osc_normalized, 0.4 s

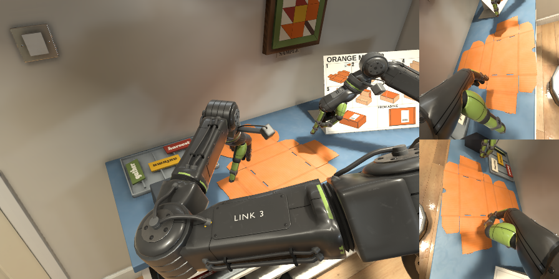R 469 -157 116, -7 -13 -99, 51 85 -14, 0, tips 33 80 95, 28 108 123, 6 40 66, -10 36 63, -23 36 59. L 443 208 109, -10 9 -99, -62 77 14, 96, tips 15 12 123, 21 -106 124, 4 -106 125, -13 -107 122, -28 -104 102. Base. Camera -55 514 620, 75 -33 -58, -42 -90 -4

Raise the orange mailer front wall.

[0.118, 0.149, -0.095, 0.119, 0.021, 0.125, 1.00, 0.005, -0.014, -0.001, -0.005, -0.014, 0.007, 0.000, 0.001, -0.014, 0.001, 0.007, -0.024, 0.003, 0.005, -0.016, -0.116, -0.034, -0.020, -0.147, -0.130, 0.028, -0.67, 0.000, -0.068, 0.006, 0.000, 0.075, 0.006, 0.000, 0.075, 0.000, 0.000, 0.075, 0.000, 0.000, 0.056, 0.031, 0.000, 0.000, 0.000]
